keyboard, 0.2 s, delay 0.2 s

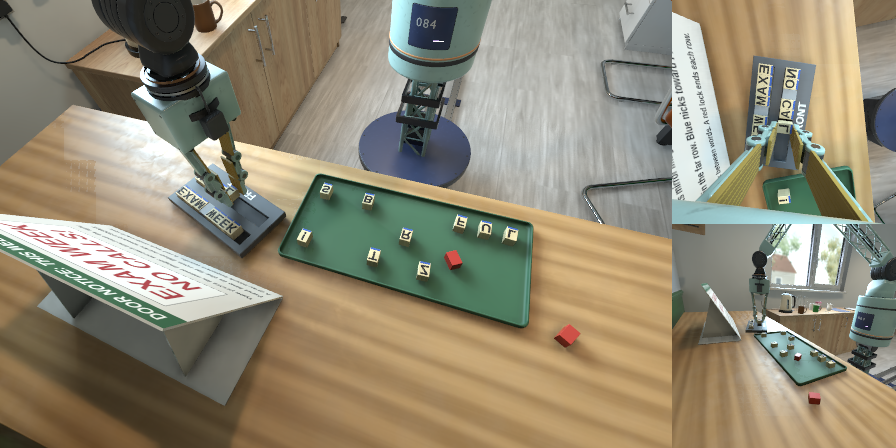R -240 524 446, 0 100 0, 63 0 78, 27. Camera 592, -4 83 56, 100 5 0

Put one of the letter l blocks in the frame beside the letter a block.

> f8 x10
